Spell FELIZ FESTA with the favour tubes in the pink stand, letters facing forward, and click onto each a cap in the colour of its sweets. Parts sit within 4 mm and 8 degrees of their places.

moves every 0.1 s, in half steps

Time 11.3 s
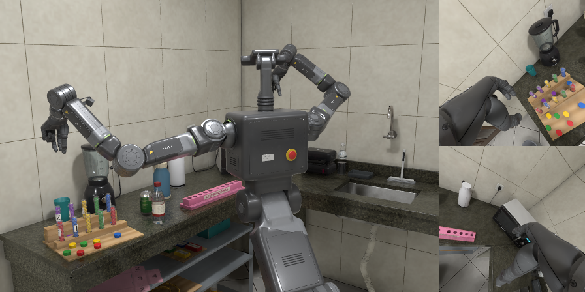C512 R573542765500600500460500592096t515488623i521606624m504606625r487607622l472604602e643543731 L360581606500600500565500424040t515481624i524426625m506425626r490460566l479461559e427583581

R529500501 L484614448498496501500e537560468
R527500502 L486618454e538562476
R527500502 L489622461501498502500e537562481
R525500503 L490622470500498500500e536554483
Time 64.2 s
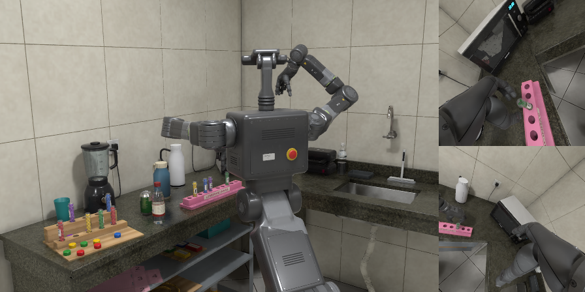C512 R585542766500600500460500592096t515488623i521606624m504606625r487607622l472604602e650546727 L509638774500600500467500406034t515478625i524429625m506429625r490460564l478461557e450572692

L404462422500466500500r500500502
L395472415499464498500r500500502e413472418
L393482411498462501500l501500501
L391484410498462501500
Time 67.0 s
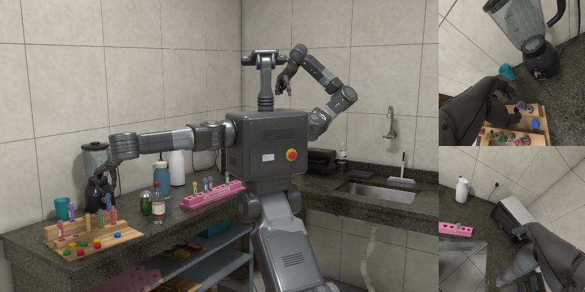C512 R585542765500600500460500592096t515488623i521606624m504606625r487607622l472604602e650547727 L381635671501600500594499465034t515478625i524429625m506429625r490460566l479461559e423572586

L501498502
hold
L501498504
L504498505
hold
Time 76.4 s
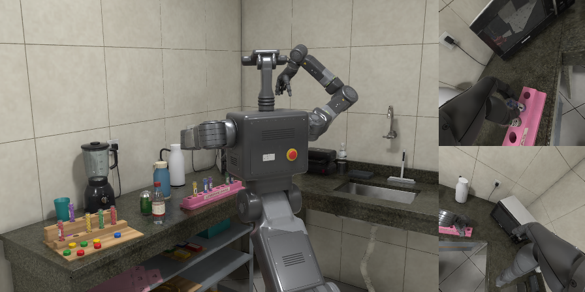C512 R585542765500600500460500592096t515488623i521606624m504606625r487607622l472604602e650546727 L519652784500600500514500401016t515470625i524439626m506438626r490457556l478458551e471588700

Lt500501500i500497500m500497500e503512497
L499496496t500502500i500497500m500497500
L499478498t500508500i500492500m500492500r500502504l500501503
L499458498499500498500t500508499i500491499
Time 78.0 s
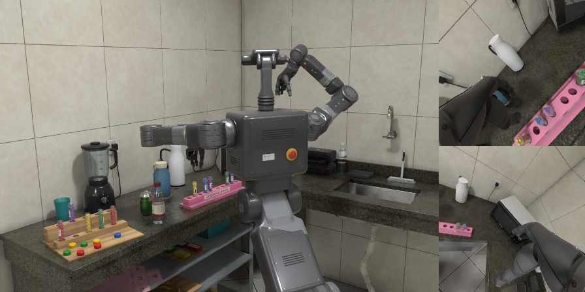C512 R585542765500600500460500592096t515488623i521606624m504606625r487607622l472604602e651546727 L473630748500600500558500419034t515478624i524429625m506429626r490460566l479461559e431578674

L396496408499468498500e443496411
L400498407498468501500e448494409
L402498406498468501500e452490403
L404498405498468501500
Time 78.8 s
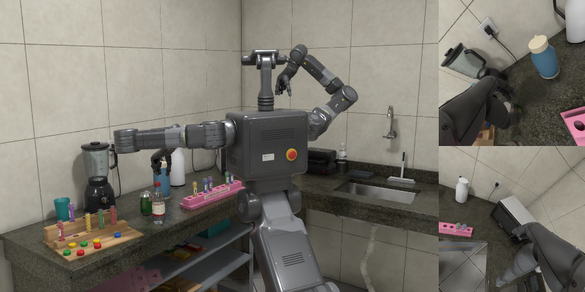C512 R585542765500600500460500592096t515488623i521606624m504606625r487607622l472604602e650546727 L434630710500600501587500451034t515478624i524429625m506429626r490460566l479461559e414576633

L412502399500470500500
L413502397498470501500
L413502397498470501500
L415504396498470501500
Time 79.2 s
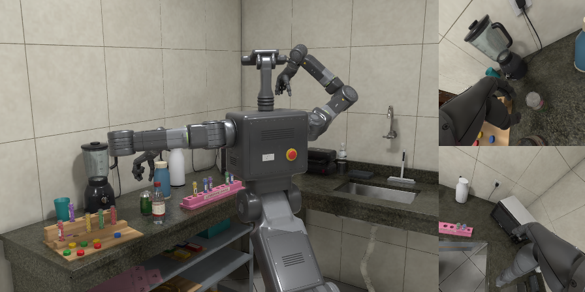C512 R585542765500600500460500592096t515488623i521606624m504606625r487607622l472604602e650546727 L416630690500600500595500470034t515478624i524429625m506429626r490460566l479461559e415574610

L417506395500470500500
L418506397500470500500
L419508395500470500500
L420512396498470501500e534486419
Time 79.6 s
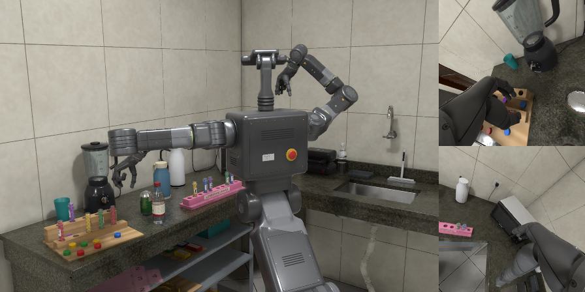C512 R585542765500600500460500592096t515488623i521606624m504606625r487607622l472604602e650546727 L400632668501600500600500490034t515478624i524429625m506429626r490460566l479461559e421570590

L421516394498470501500
L425518399500472500500
L430524405500474500500
L440530421498478501500
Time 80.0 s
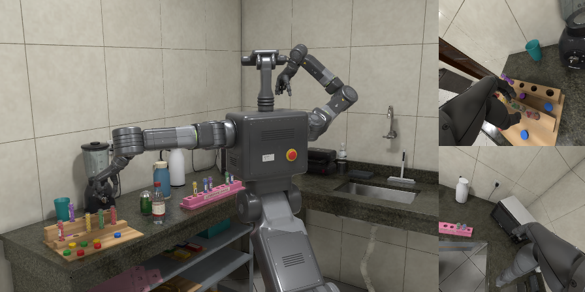C512 R585542765500600500460500592096t515488623i521606624m504606625r487607622l472604602e650546727 L386636650501600500600499508034t515478624i524429625m506429626r490460566l479461559e428567577

L459534447498486501500
L477532470498492501500
L492520490501496502500
hold
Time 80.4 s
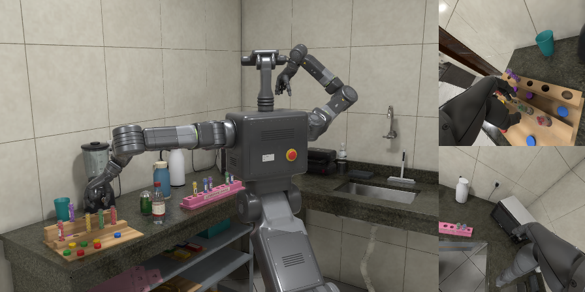C512 R585542765500600500460500592096t515488623i521606624m504606625r487607622l472604602e650546727 L380642642500600500599500515034t515478624i524429625m506429626r490460566l479461559e429566576

hold
hold
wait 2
L502498506
hold
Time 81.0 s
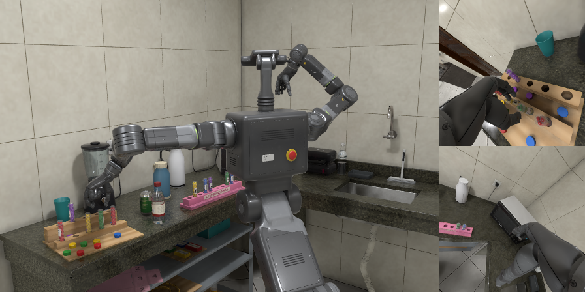C512 R585542765500600500460500592096t515488623i521606624m504606625r487607622l472604602e650546727 L380642642500600500599500515034t515478624i524429625m506429626r490460566l479461559e429566576

hold
hold
L503514501
L503528501
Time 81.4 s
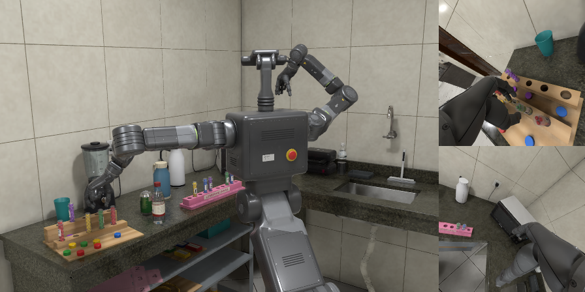C512 R585542765500600500460500592096t515488623i521606624m504606625r487607622l472604602e650546727 L381644643500600500599500515034t515478624i524429625m506429626r490460566l479461559e429566576

L503540501
L501540502
L501540502
L501534502
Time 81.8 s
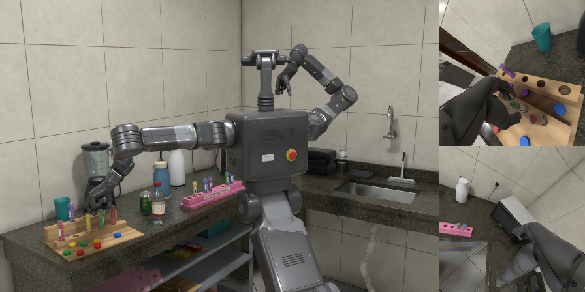C512 R585542765500600500460500592096t515488623i521606624m504606625r487607622l472604602e650546727 L381651643500600500599500515034t515478624i524429625m506429626r490460566l479461559e427567579

L502520499
L501506502
hold
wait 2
Lt500496500i500504500m500506499
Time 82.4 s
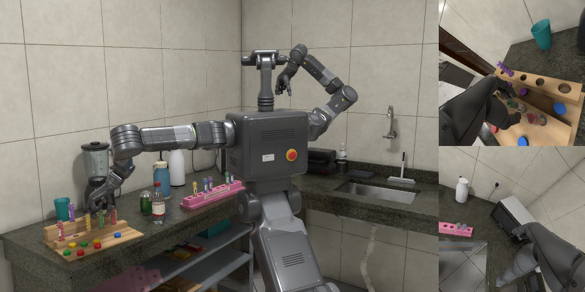C512 R585542765500600500460500592096t515488623i521606624m504606625r487607622l472604602e650546727 L381654643500600500599500515034t515478624i524429625m506429626r490460566l479461559e426567580

hold
Lt500496500i500504500m500505500
Lt500496500i500504500m500504500
Li500504500m500504500
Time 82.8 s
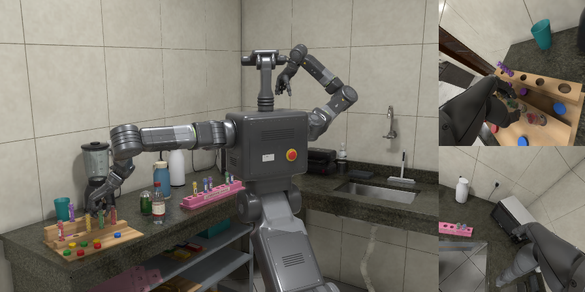C512 R585542765500600500460500592096t515488623i521606624m504606625r487607622l472604602e650546727 L381654643500600500599500515022t515473624i524434625m506436625r490460566l479461559e426567580

Lt500497500i500505500m500505500
Lt500496500i500505500m500504500
Li500505500m500505500
Lt500501500i499505500m501500500
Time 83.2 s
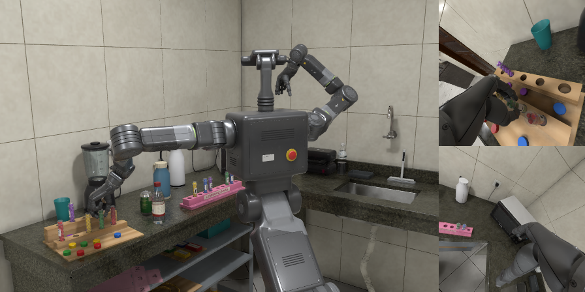C512 R585542765500600500460500592096t515488623i521606624m504606625r487607622l472604602e650546727 L381654643500600500599500515016t516471624i524440625m506440626r490460566l479461559e426567580

Li499505500
Lt500496499i499501499m500502499
Lt501489498i500501499m499505499r500500498l500500499
Lr500500497l500500497
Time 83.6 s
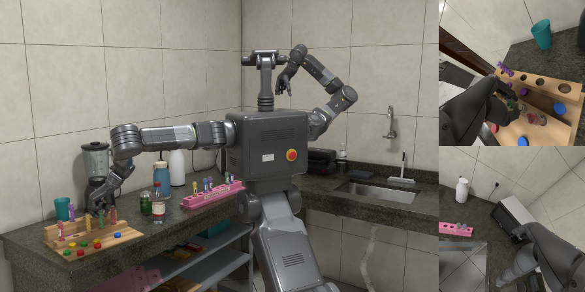C512 R585542765500600500460500592096t515488623i521606624m504606625r487607622l472604602e650546727 L381654643500600500599500515014t516470624i524441625m506440626r490460565l479461559e426567580

Lt500491498i500503499m500505498l501500497
L501490502t500492498i499504499m500506497r500500497
L501472502r500500497l501499498e507504486
L501452502t500491498l500500498
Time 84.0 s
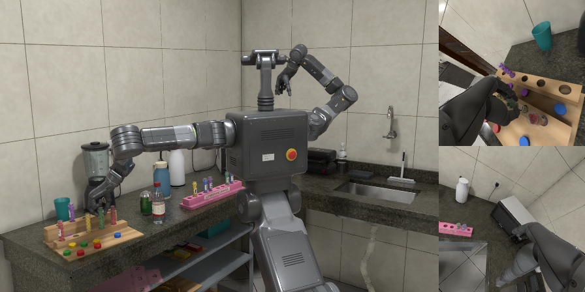C512 R585542765500600500460500592096t515488623i521606624m504606625r487607622l472604602e650546727 L381651643500600500599500515013t516469624i524441625m506440625r491460561l479460555e427567579

L501436504r500500497l500500498
L507420508497502499500l500500498
L516398517497506499500r499499497l500499498
L530388531500512500500
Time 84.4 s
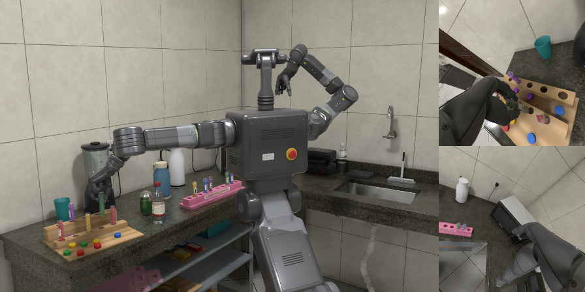C512 R585542765500600500460500592096t515488623i521606624m504606625r487607622l472604602e651546726 L382636644500600499599500513013t516469625i524442625m506440625r490460559l479460553e430566575

L547390548500520500500t499489497l500499498
L564400563500526500500t500488496i499504498m500507497r500499499
L575414575500532500500i499505498l500499499
L584430585499534498500r500499499l500499499e471516540
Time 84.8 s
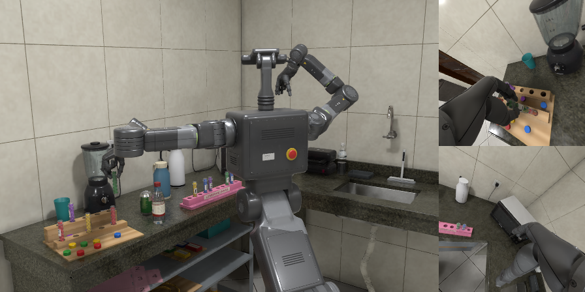C512 R585542765500600500460500592096t515488623i521606624m504606625r487607622l472604602e651546726 L396615657500600500600500493013t515469624i524442625m506440625r490459557l478459551e429567576

L587444588499536498500r500499499
L591452593499538498500t500488497r500499499
L591462593500538500500
L594470596500540500500
